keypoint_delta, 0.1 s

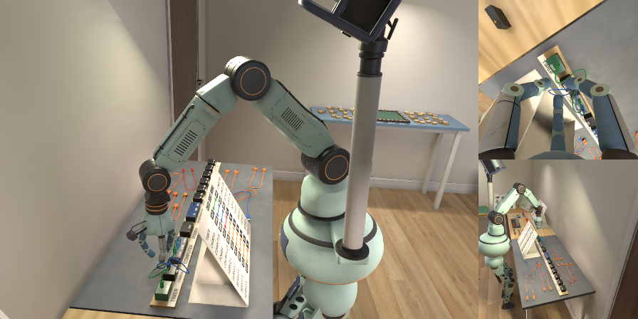R -204 678 827, 0 100 0, -43 0 90, 27, tips 0 -22 146, 19 11 147, -19 11 147. Base. Camera 843, 2 41 91, 100 -4 0

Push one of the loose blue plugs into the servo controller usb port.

R500486500502500496498500504t500497500i502501500m498501500 B500500500
